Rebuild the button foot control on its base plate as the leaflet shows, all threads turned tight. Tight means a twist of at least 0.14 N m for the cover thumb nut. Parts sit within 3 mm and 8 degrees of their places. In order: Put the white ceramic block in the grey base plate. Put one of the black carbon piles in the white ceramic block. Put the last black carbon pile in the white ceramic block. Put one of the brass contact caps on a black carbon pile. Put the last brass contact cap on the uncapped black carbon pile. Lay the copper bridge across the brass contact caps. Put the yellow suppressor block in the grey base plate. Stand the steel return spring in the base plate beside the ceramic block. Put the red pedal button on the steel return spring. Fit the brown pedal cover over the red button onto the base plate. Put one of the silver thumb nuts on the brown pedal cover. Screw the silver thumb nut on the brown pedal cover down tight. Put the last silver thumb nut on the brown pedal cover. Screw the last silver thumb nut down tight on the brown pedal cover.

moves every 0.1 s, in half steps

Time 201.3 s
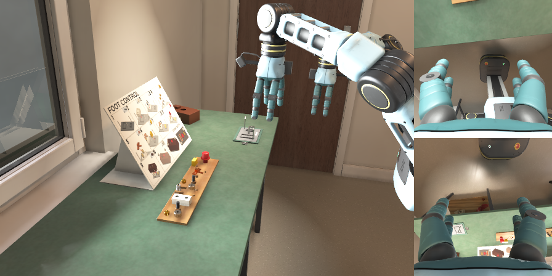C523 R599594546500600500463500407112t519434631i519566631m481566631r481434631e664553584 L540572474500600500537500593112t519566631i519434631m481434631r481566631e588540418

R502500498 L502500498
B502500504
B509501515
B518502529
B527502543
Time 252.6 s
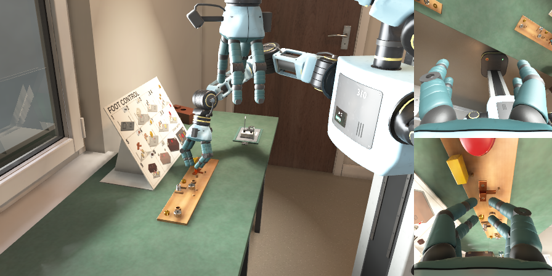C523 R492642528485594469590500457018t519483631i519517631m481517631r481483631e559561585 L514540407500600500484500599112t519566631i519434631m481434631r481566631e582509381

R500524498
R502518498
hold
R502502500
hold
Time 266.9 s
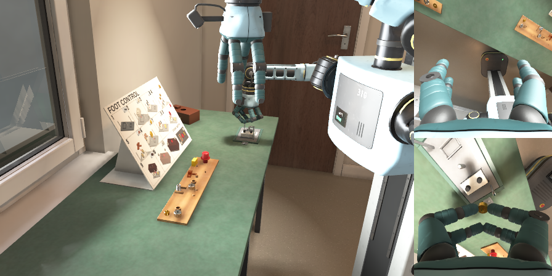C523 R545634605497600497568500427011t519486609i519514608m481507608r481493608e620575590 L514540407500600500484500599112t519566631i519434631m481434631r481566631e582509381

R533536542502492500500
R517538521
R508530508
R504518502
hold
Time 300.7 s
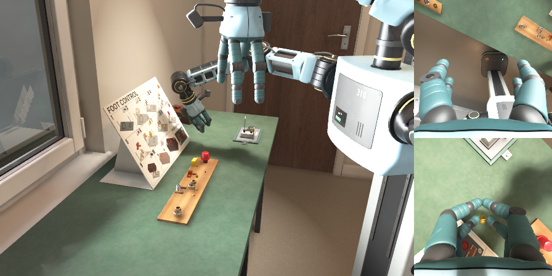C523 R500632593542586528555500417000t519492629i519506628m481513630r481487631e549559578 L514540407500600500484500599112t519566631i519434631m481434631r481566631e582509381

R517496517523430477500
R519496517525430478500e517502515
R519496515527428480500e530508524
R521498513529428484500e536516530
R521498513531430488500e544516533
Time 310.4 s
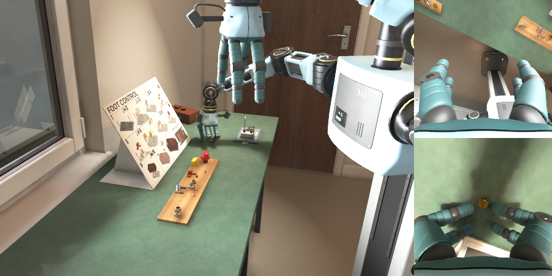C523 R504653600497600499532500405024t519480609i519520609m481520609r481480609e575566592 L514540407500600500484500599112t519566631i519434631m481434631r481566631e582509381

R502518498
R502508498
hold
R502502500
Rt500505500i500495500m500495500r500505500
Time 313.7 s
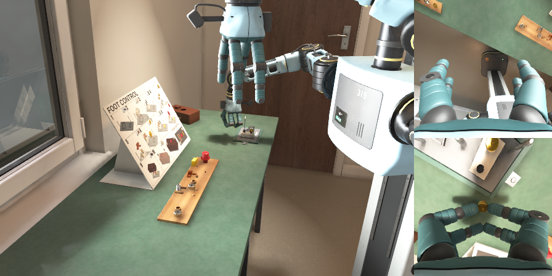C523 R530640610496600500527501404012t519486609i519514609m481507608r481493608e602562595 L514540407500600500484500599112t519566631i519434631m481434631r481566631e582509381

R580488529498504498500
R553502519
R531510510
hold
hold
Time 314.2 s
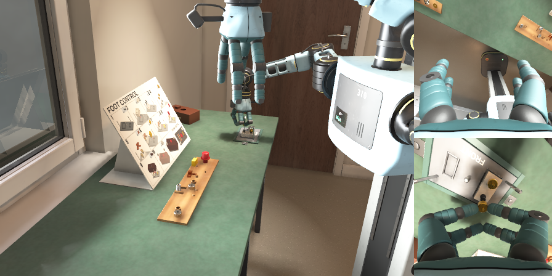C523 R539641613497600499526500403012t519486609i519514609m481507608r481493608e611562594 L514540407500600500484500599112t519566631i519434631m481434631r481566631e582509381

hold
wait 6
R502506498
R502516498
R502524498
R502526498
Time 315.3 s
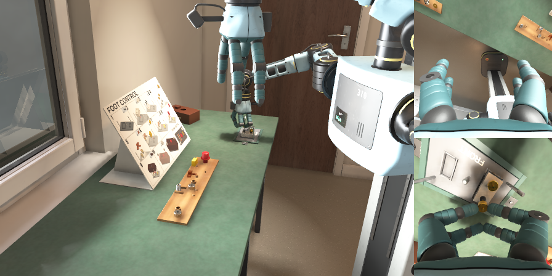C523 R539643613497600499526500403012t519486609i519514609m481507608r481493608e610562594 L514540407500600500484500599112t519566631i519434631m481434631r481566631e582509381

R502522498
R502516498
R502508500
hold
hold
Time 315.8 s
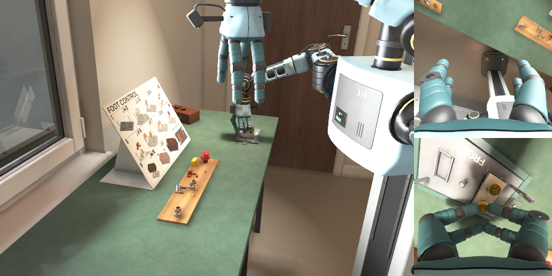C523 R539647613497600499526500403012t519486609i519514609m481507608r481493608e608562595 L514540407500600500484500599112t519566631i519434631m481434631r481566631e582509381

hold
R502498498t500501500i500499499m500499500r500501500
Rt500501500i500500501m500499500r500499500
Rt500498500i500502500m500502500r500498500
Rt500495500i500504500m500505500r500496500
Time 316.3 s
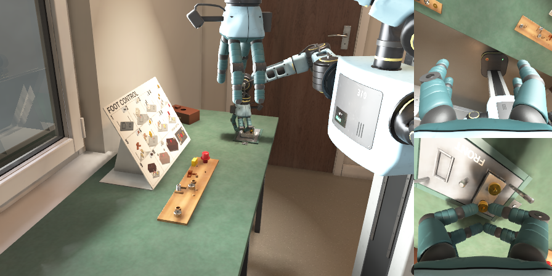C523 R539647613497600499526500403013t519486609i519515609m481507608r481492608e608562595 L514540407500600500484500599112t519566631i519434631m481434631r481566631e582509381

Rt500493500i500506500m500511500r500490500
Rt500495500i500505500
Rt500499500i500501500
R502496498502498502500r500496501
R500486496502496502500
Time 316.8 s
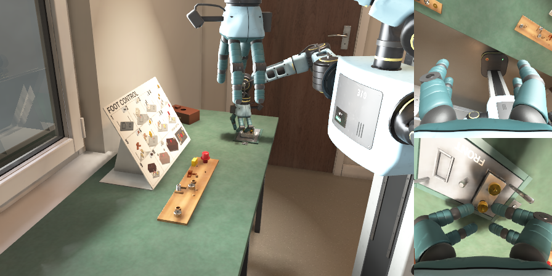C523 R539647613497600499526500404023t519481609i519519609m481517609r481483609e609562595 L514540407500600500484500599112t519566631i519434631m481434631r481566631e582509381

R500476492500492500500t500501500
R495474482500480500500m500501501r500499500
R488476471500466500500e500506502
R481484455500450500500
R477490443500436500500
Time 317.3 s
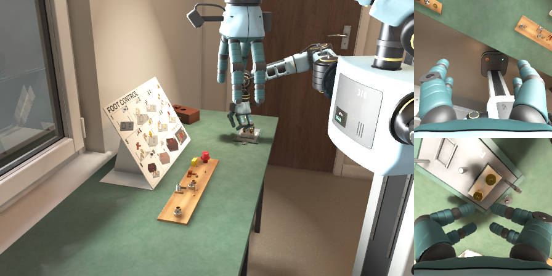C523 R537642609497600499544500410021t519481609i519518609m481518609r481482609e609562594 L514540407500600500484500599112t519566631i519434631m481434631r481566631e582509381

R474494429500418500500
R469494420500404500500
R466494410500390500500e464504506
R466494406500384498500e460506506
R466494406500380500500e454508505
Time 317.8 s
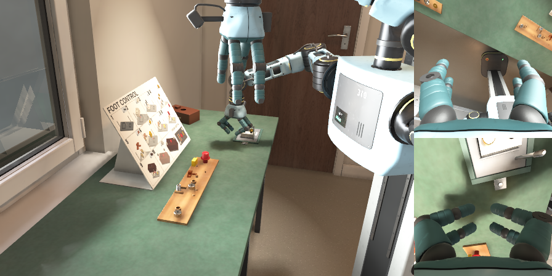C523 R530641591499600498593500462021t519481609i519518609m481518609r481481609e603562595 L514540407500600500484500599112t519566631i519434631m481434631r481566631e582509381

R466494410500378500500e450506503
R467492414500376500500
R467492416500376500500
R465492420500378502500
R463494424500378502500
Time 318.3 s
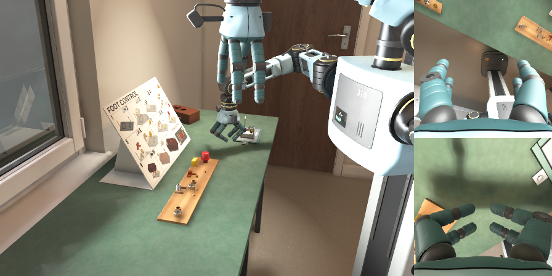C523 R522640572501600498585500553021t519481609i519518609m481518609r481481609e591563596 L514540407500600500484500599112t519566631i519434631m481434631r481566631e582509381

R460494428500378502500
R458494428500378500500
R456494431498378500500
R452494431498378500500
R448494431498378502500
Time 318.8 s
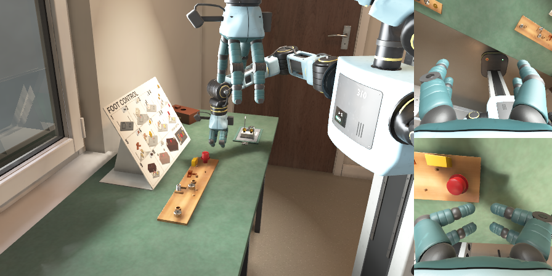C523 R512639557502600500508500600021t519481609i519518609m481518609r481481609e576565593 L514540407500600500484500599112t519566631i519434631m481434631r481566631e582509381

R446494433498378502500e422502473
R444494435498384502500
R444492437498390502500
R448494441500400502500
R451494445500408504500
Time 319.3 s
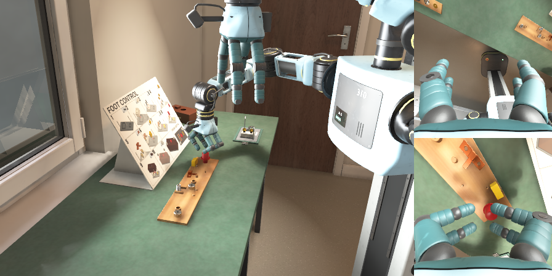C523 R500638543502600500429501571021t519481609i519518609m481518609r481481609e560565586 L514540407500600500484500599112t519566631i519434631m481434631r481566631e582509381

R455496449498420502500
R459498454498428502500
R466504460498438502500
R470514464500446502500
R476526471500458502500
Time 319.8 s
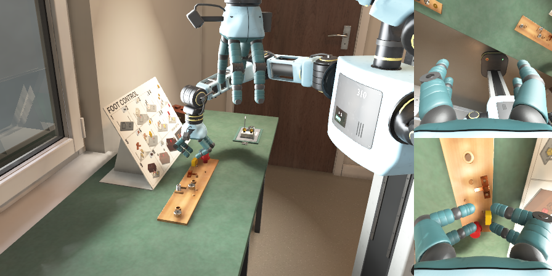C523 R491639533501600500403501524021t519481609i519518609m481518609r481481609e550567578 L514540407500600500484500599112t519566631i519434631m481434631r481566631e582509381

R483536479500468500500
R491536487
R498530494500492500500
R500518498
R502508500
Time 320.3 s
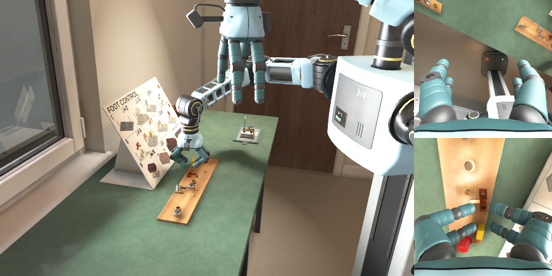C523 R488646530501600500400501510021t519481609i519518609m481518609r481481609e546570574 L514540407500600500484500599112t519566631i519434631m481434631r481566631e582509381

R502502500500500502500
hold
hold
R502506502
R502514504500498500500
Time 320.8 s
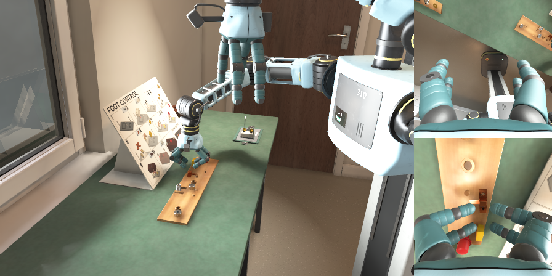C523 R488647531500600500400500510021t519481609i519518609m481518609r481481609e547570575 L514540407500600500484500599112t519566631i519434631m481434631r481566631e582509381

R502524506
R502530506
R502526504
R502520502
hold
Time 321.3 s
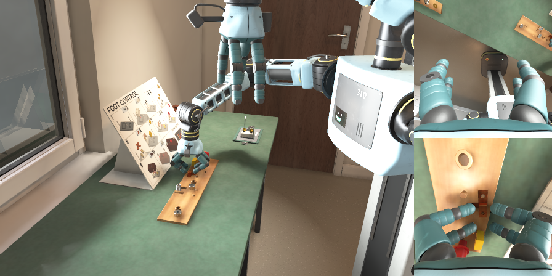C523 R488652532501600500400501509021t519481609i519518609m481518609r481481609e546572574 L514540407500600500484500599112t519566631i519434631m481434631r481566631e582509381

hold
hold
Rt500504501i500495500m500495500r500505500
hold
R502502500t500504501i500495500m500495500r500505500
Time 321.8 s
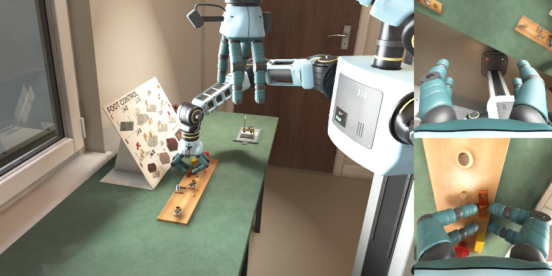C523 R488653532500600500400500509013t519485608i519515609m481515609r481485609e546572574 L514540407500600500484500599112t519566631i519434631m481434631r481566631e582509381

Rt500504501i500495500m500495500r500505500
Rt500504501i500495500m500495500r500505500
Rt500504501i500500499m500495500r500505500
Rt500499501i500501499m500495500r500505500
Rm500495500r500505500
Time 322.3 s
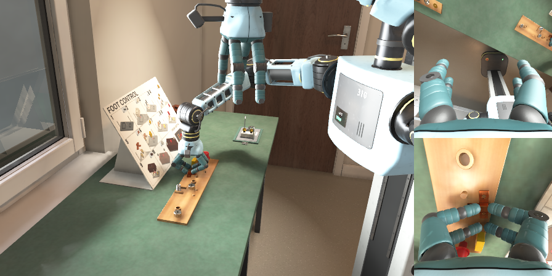C523 R488653532500600500400500509009t519489609i519514610m481508609r481491609e546572574 L514540407500600500484500599112t519566631i519434631m481434631r481566631e582509381

R500502500m500495500r500505500
Rt500501500i500497499m500499499r500501499
Rt500503499i500496498m500498497r500501497
Rr500501497
hold
Rt500502500
Ri500496498
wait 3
Ri500497498m500499499
R500494500r500501500
R500486500
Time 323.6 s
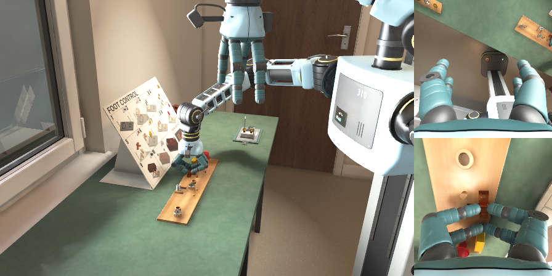C523 R488653532500600500400500509008t519489608i519513609m481506608r481493608e546572574 L514540407500600500484500599112t519566631i519434631m481434631r481566631e582509381

R500466500e498482502
R504446500
R510432505500510500500
R517430513500524500500i500497499
R526442524500542500500m500499500
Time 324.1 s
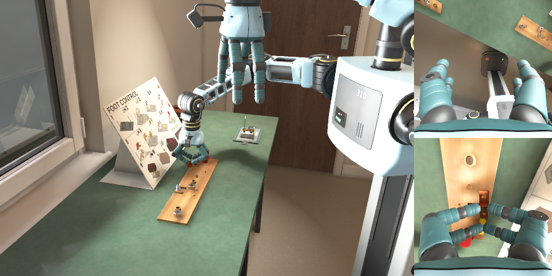C523 R489642533500600500401500514008t519489609i519513609m481506608r481493608e549567577 L514540407500600500484500599112t519566631i519434631m481434631r481566631e582509381

R536456532500558500500
R542472539500570500500
R547484541500578500500
R549494543500582498500
R549496543500584498500
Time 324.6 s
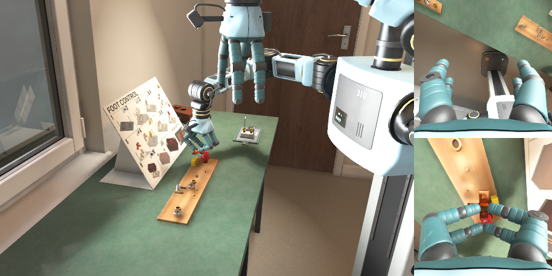C523 R498636541500600500421500562008t519489609i519514610m481507609r481493608e559565585 L514540407500600500484500599112t519566631i519434631m481434631r481566631e582509381

R547498541500584498500
R544496539500584500500
R542498539500584500500
R542498538500584500500
R540498538500584500500
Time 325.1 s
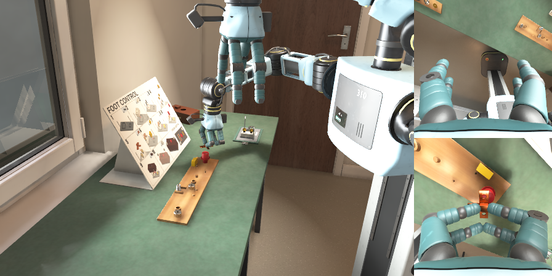C523 R507636550500600500474500597008t519489609i519514610m481507609r481493608e571565591 L514540407500600500484500599112t519566631i519434631m481434631r481566631e582509381

R538496536500584500500
R536496536500584500500
R534498536500584498500
R534498538500584498500
R530496538500584498500
